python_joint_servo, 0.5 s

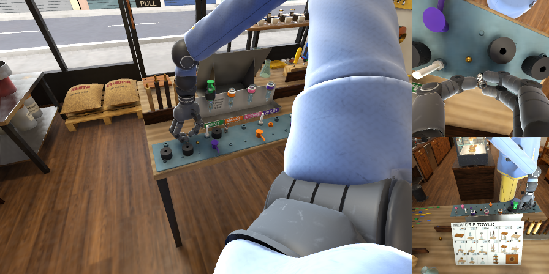R joints -35 131 15 122 -48 15 67, 611 -439 831, 1 5 -100, 18 98 5, 8, tips 0 -17 158, 15 14 160, -15 14 160. Torso joints 550. Base. Camera 115 -66 1374, 53 -52 -66, -70 -71 0
arm.servo_j([-0.610, 2.288, 0.264, 2.137, -0.832, 0.263, 1.163])
arm.gripper.move(0.008)
arm.move_thumb(0.000, -0.017, 0.158)
arm.move_index(0.015, 0.014, 0.160)
arm.move_middle(-0.015, 0.014, 0.160)
torso.move(0.550)
base.move(0.000, 0.000, 0.000)

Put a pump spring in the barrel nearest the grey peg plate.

arm.servo_j([-0.479, 2.281, 0.249, 2.154, -0.897, 0.350, 1.162])
arm.gripper.move(0.000)
arm.move_thumb(0.000, -0.015, 0.157)
arm.move_index(0.015, 0.011, 0.159)
arm.move_middle(-0.015, 0.011, 0.159)
